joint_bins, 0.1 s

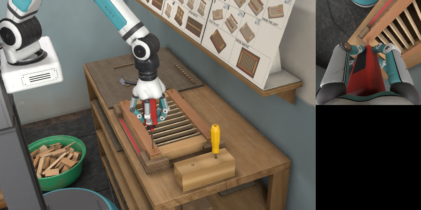R joints 48 32 108 0 41 -36, 400 -373 201, -2 1 -100, 98 -19 -2, 39, tips 0 -29 145, 25 -7 146, 14 23 144, -14 22 145, -26 -8 145. Torso joints 752. Base. Camera 82 -1422 882, 27 82 -50, 93 -35 -8

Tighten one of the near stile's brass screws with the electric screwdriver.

128 128 128 128 128 128 38 128 128 128 128 128 128 128 128 128 128 128 128 128 128 128 128 128 128 128
